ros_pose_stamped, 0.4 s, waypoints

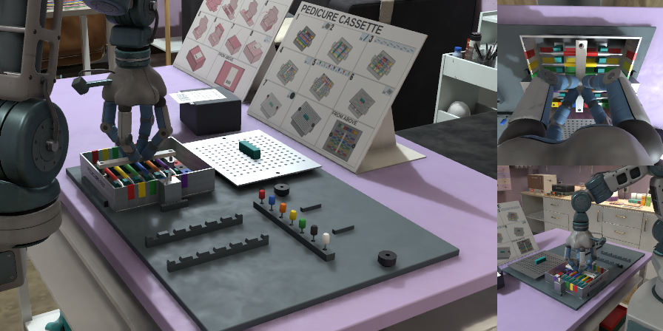R 406 83 80, 0 -1 -100, 70 72 0, 13, tips 0 -16 155, 17 0 156, 0 16 156, -17 0 156. Base. Camera -19 -1006 544, 48 79 -39, 86 -51 2
pose: {position: {x: 0.4061, y: 0.0829, z: 0.0805}, orientation: {x: 0.375, y: 0.927, z: -0.002, w: 0.001}}
gripper: {position: 0.0134}
thumb: {thumb_x: 0.0000, thumb_y: -0.0164, thumb_z: 0.1555}
index: {index_x: 0.0173, index_y: 0.0000, index_z: 0.1556}
middle: {middle_x: 0.0000, middle_y: 0.0160, middle_z: 0.1561}
ring: {ring_x: -0.0175, ring_y: 0.0000, ring_z: 0.1559}
base: {forward: 0.0000, left: 0.0000, turn_left: 0.000}

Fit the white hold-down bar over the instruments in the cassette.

pose: {position: {x: 0.4069, y: 0.0829, z: 0.0703}, orientation: {x: 0.368, y: 0.930, z: -0.001, w: 0.005}}
gripper: {position: 0.0000}
thumb: {thumb_x: 0.0000, thumb_y: 0.0026, thumb_z: 0.1445}
index: {index_x: -0.0116, index_y: 0.0000, index_z: 0.1366}
middle: {middle_x: 0.0000, middle_y: -0.0149, middle_z: 0.1350}
ring: {ring_x: 0.0125, ring_y: 0.0000, ring_z: 0.1359}
base: {forward: 0.0001, left: 0.0000, turn_left: 0.000}
